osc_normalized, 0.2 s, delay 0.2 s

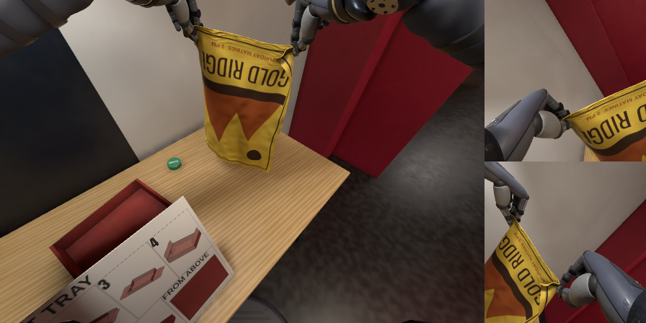R 574 -111 1302, 46 9 -88, 87 16 47, 0, tips 15 32 124, 18 47 124, 6 46 63, -10 43 55, -22 42 50. L 646 106 1302, 39 -19 -90, -87 24 -42, 0, tips 13 -42 124, 22 -52 126, 2 -50 125, -13 -47 122, -28 -49 109. Base. Head 0 49. Camera 128 0 1441, 66 0 -75, 0 -100 0

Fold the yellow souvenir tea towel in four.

[-0.004, -0.004, -0.001, 0.000, 0.000, 0.000, 1.00, 0.004, 0.029, -0.007, 0.006, -0.026, -0.013, 0.000, 0.000, 0.000, 0.000, 0.000, 0.000, 0.000, 0.000, 0.000, 0.000, 0.000, 0.000, 0.000, 0.000, 0.000, 1.00, 0.000, 0.000, 0.000, 0.000, 0.000, 0.000, 0.000, 0.000, 0.000, 0.000, 0.000, 0.000, 0.000, 0.000, 0.000, 0.000, 0.000, -0.087, 0.000, 0.000]
